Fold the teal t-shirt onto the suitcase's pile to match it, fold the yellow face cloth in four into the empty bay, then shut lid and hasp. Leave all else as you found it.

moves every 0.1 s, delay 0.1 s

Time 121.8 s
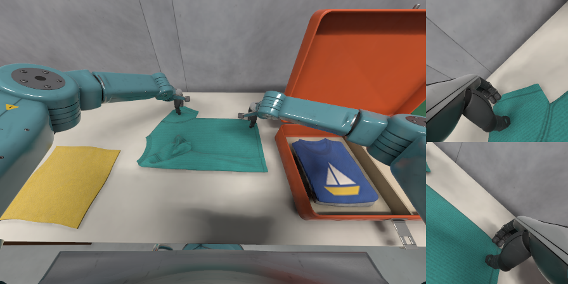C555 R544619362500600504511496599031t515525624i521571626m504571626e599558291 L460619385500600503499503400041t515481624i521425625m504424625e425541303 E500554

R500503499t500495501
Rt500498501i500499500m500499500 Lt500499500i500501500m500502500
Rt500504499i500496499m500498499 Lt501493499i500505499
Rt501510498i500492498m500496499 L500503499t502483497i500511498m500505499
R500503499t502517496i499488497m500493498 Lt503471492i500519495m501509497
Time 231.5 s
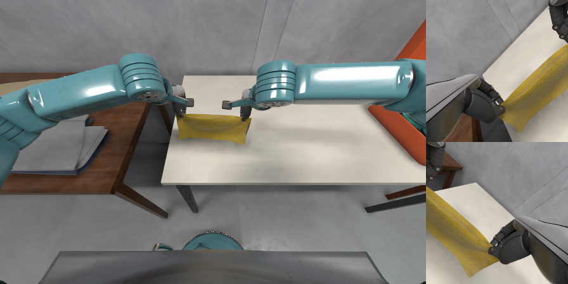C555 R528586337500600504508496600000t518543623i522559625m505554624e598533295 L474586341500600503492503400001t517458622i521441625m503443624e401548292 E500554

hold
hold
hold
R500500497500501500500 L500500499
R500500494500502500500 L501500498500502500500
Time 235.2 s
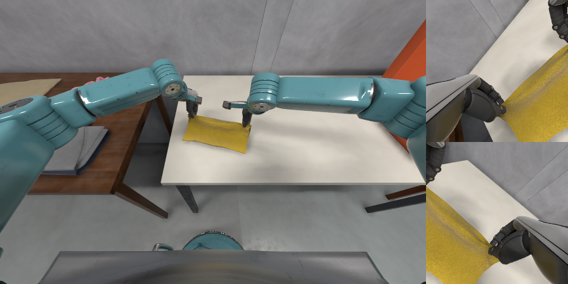C555 R533603345498600491524509597000t518542623i522558625m505554624e595541296 L480603358498600491476491403001t518459623i521442626m505445625e414553298 E500554

R503508512 L503508512498500500500
R503508512499500501500 L503507512
R503507511499500501500 L503507511499500501500
R503506511499500500500 L502507511499500501500
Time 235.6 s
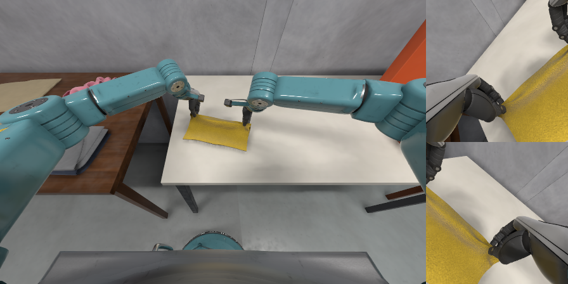C555 R534606350497599488524512596000t518542623i522558625m505554624e594543296 L481606363497599488476488404001t518459623i521442626m505445625e420554299 E500554

R503507511499500500500 L503507511499500500500
R502508510499500501500 L502507510499500500500
R502507510499500501500 L503507510499500500500
R503506510499500500500e495499502 L503507510499499500500
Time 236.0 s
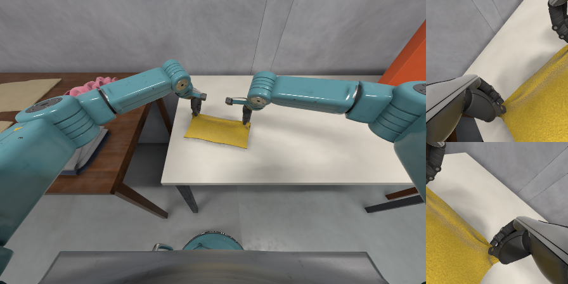C555 R535609354496599487524514596000t518542623i522558625m505554624e592545297 L482609367497599487476486404001t518459623i521442626m505445625e424554300 E500554

R503506510499500500500 L503506509
R502506509 L502506509499500501500
R502506508499500500500 L501506509
R502505508 L502505508t504461477
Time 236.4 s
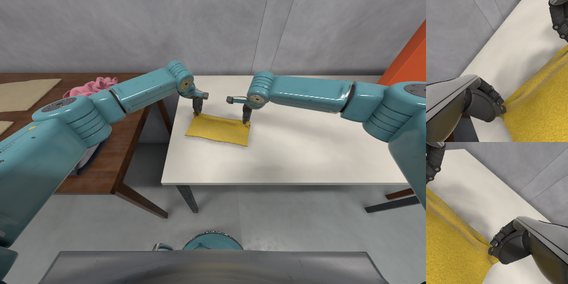C555 R536612358496599485524515596000t518542623i522558625m505554624e590545298 L483612371496599485476484404001t518459623i521442626m505445625e430555301 E500554

R502505507499500500500 L502505507500500500500
R501505506 L502504507
R501505506 L502504507499500500500
R502504506 L501504506
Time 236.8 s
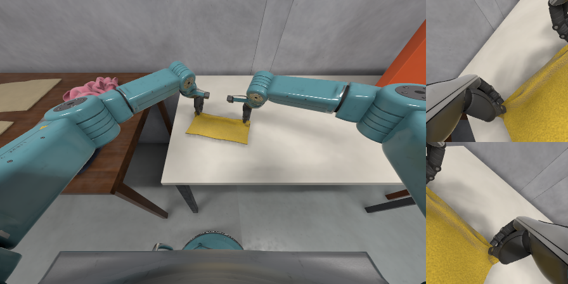C555 R537614361496599484524516596000t518542623i522558625m505554624e588547298 L484614374496599484476484404001t518459624i521442626m505445625e434555302 E500554

R502503505 L501504505
R501503504499500501500 L501503504
hold
hold
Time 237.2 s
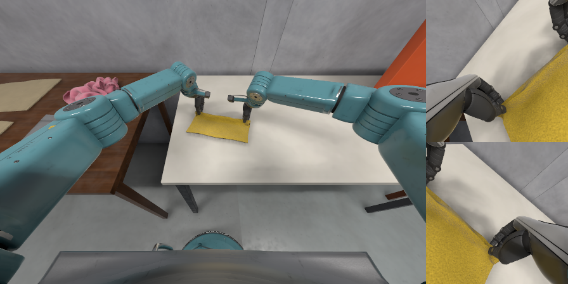C555 R538616363496598483524518596000t518542623i522558625m505554624e587548299 L485615376496599483476483404001t518459624i521442626m505445625e439555302 E500554

hold
hold
R500500502t503536479i497472486 L500501501t503462477
Rt502527486i498478490m500492496 L500501502t502471485i498523489m499509495
R500500502t499508497i499492497m500500499 L501500503t499491496i499509496m499501499
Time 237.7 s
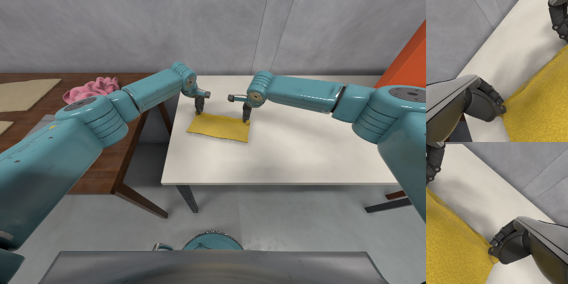C555 R538615363496598483524517596000t518542623i522557625m505554624e587548299 L485616377496599484476483404001t518459624i521442626m505445625e439556302 E500554

R501500502t498495501i499500500m499504501 Lt497503500i499501499m499497500
R501500503t497489501i500505500m500509501 L501500502t497510500i499496499m500493500
R501500503t497492501i500502500m500505502 L501500502t497507501i500499500m500497500
Rt498489501i500507500m500508501 L501500503t498511500i500493500m500493500
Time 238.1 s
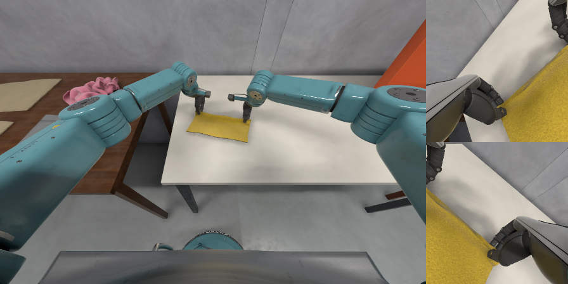C555 R538615364496598483524517596011t516534624i521560625m504560625e586548299 L485616377496599483476483404011t516465624i521440625m504440625e441555302 E500554

R501500502t500497500i500502500m500502500 L500500503t499504500i500497500m500497500
R501500503t500496500i500505500m500505500 L501499503t500505500i500494500m500495500
R501500503t501500500i500501500m500501500 L501499503t501502500i500497500
R501500502t500496500i500505500m500504500 L501500502t501504500i500496500m500495500
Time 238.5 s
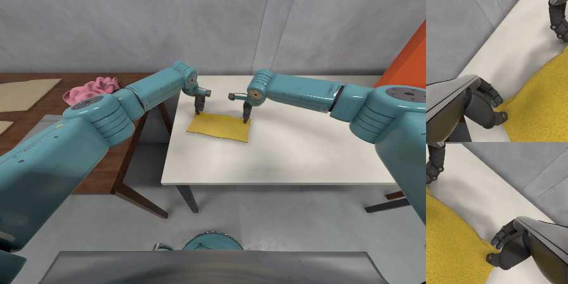C555 R538615366496598483524517596022t515528624i521565626m504566626e586548299 L485615379496599483476483404023t515472624i521434625m504435625e443555302 E500554

R501500502t500498500i500502500m500501500 L501500502t500502500m500497500
R500500503t500495500i500505500m500505500 L501500503t500504500i500496500m500496500
R500500503t500498500i500501500m500502500 L500500503
R501499503t500495500i500504500m500505500 L501500503t500504500i500496500m500496500
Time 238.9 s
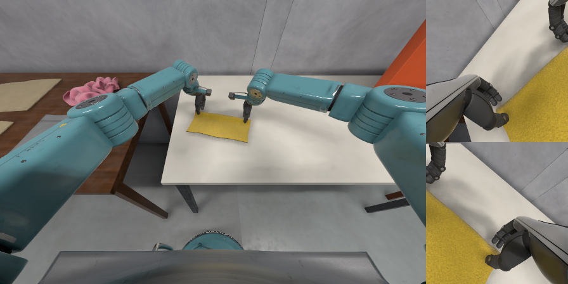C555 R538616367496598483524517596030t515524625i521569626m504570626e585548299 L486615380496599483476483404032t515476624i521430625m504430625e446554302 E500554

R501499503t500498500i500501500m500501500 L501500503
R501499503t500496500i500505500m500504500 L501500503t500504500i500497500m500497500
R500500503t500499500i500502500m500501500 L501499503i500497500m500498500
R500498504t500496500i500504500m500504500 L501497504t500503500i500497500m500497500
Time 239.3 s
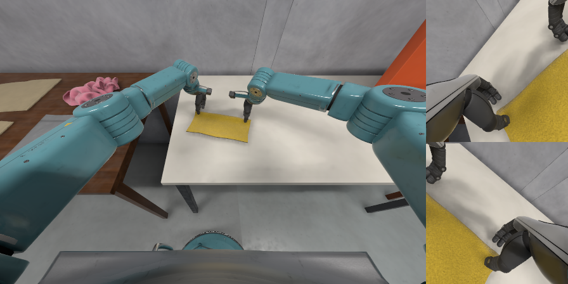C555 R539615368496598483524517596037t515521625i521573626m504573626e584548300 L486615381496599483476483404039t515480624i521426625m504426625e450553302 E500554

R501496504t501498500i500501500m500501500 L501495504t500503500
R501493504t501496500i500503500m500504500 L501493504i500498500m500498500
R501491504t500498500i500501500m500501500 L501492503t500503500i500498500m500498500
R501490502t500496500i500503500m500503500 L501491502i500498500m500498500
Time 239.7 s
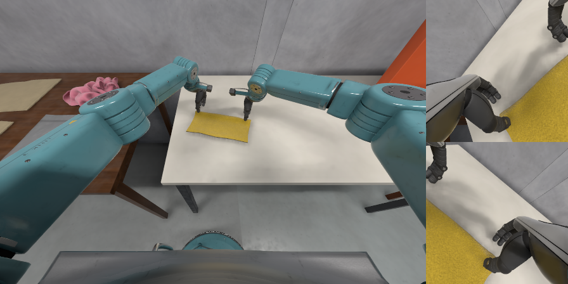C555 R539613369495598483524517596042t515518625i521575626m504576626e584548300 L486613383496599484476483404044t515483624i521424625m504424625e453551302 E500554

R501490501t500498500 L500490501t500503500i500497500m500497500
R500489499501500499500t500497500i500503500m500503500 L500489500
R499488498t500499500 L499488499501500500500t500502500i500498500m500498500
R499487497502500499500t500497500i500503500m500503500 L499487497502500500500t500502500i500498500
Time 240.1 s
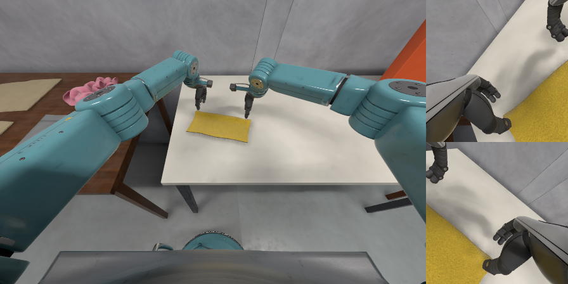C555 R539608370496599484524516596049t515515625i521579626m504579626e585545300 L487608383496599484476484404050t515486624i521421625m504420625e451549303 E500554

R499487496503500500500t500498500m500502500e507490499 L498487496503500499500t501502500i500498500m500498500
R499486495504500499500t500497500i500503500m500502500 L498486494504500499500i500498500e471498503
R499484494504500499500 L498484493504500499500t500502500i500498500m500498500e472495501
R498483492504500499500t500498500i500502500m500502500 L498483492504500499500t500502500
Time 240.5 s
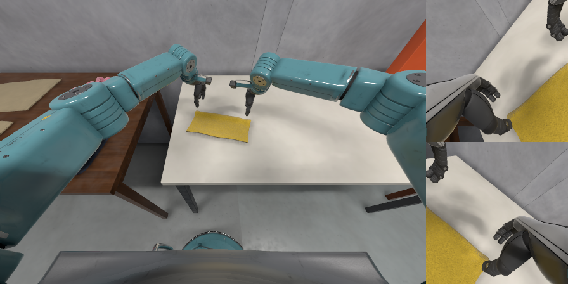C555 R539603368497599489524511596053t515513625i521581626m504581626e587542299 L486603381497599489476489404054t515487624i521419625m504419625e441549303 E500554

R498483492504500499500t500498500 L498484492503500498500
R498490495 L499490494502500499500
R499497498 L499496498
hold
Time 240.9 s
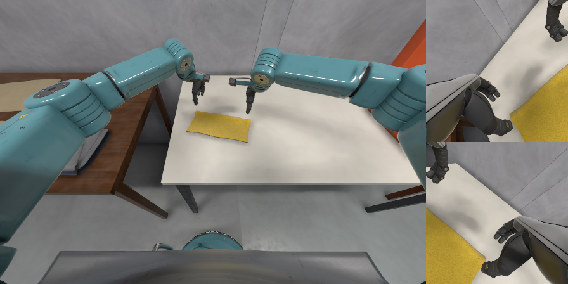C555 R538597366498600493524507597057t515511625i522583626m504583626e590539299 L486597379498600493476493403056t515489624i521418625m504418625e433548303 E500554

hold
R500500500500498500500 L500500499500502500500
R500500499501496500500 L500501497500505499500
R500501499501494500500 L499502496500507499500
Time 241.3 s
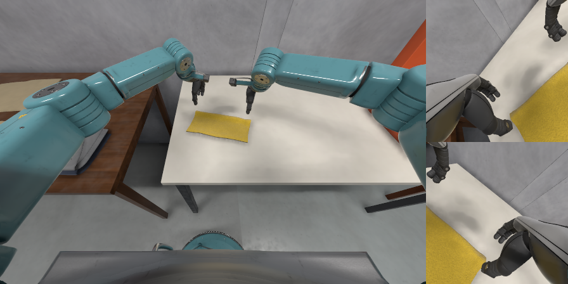C555 R538597366499600493522507597057t515511625i522583626m504583626e590539298 L485597378498600493474493404056t515489624i521418625m504418625e432548303 E500554

R500502499500492500500 L499502496500508500500
R500502499500491501500 L499502496501509500500
R500502499500490501500 L499502495501510499500i500499500m500499500
R500503499501490501500 L499502495500510499500
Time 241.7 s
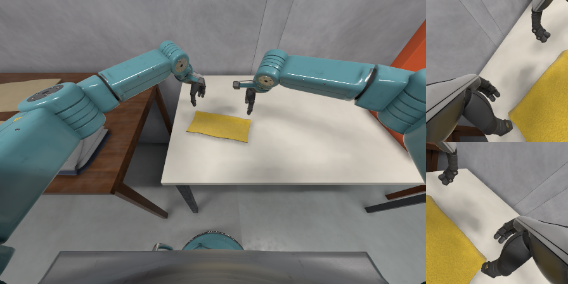C555 R538598365499600494511506599057t515511625i521583626m504583626e593539297 L485598377498600494462494408056t515489624i521418625m504418625e429549302 E500554

R500503499501489500500 L499502495500511499500
R500503499501488500500 L498503494500512499500
R500502499501488501500 L498503493500512499500
R500503499501487501500 L498503493500513499500
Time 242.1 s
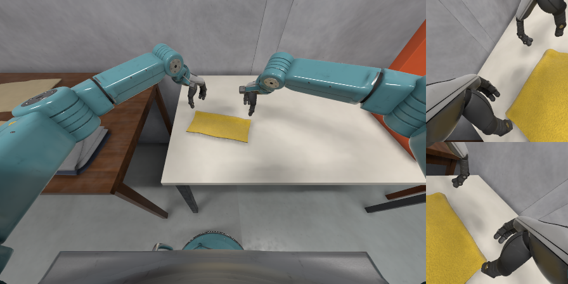C555 R538599365499600495494505600057t515511625i521583626m504583626e596540296 L484599374498600495447495415057t515489624i521417625m504417625e425551302 E500554

R501503499501487501500i500501500m500501500 L499503493500514499500t500501500
R500503499500486501500 L499503493501514499500
R500503499500486500500e505499497 L498503493501514499500
R500503499501486500500 L497503493500515499500
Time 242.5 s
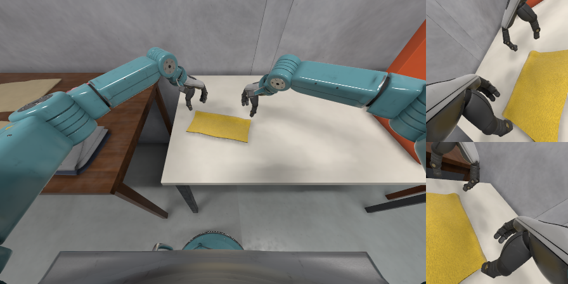C555 R538601364499600496471504596058t515511625i522583626m504583626e599541294 L484600371499600497429497429058t515490624i521417625m504417625e422553300 E500554

R500503498501485501500 L498503493500515499500
R500504498501485501500 L498503492500515499500
R500503499501485501500t500499500 L498504492500515499500m501499500e498501499
R500503499501485501500 L498503492500515499500
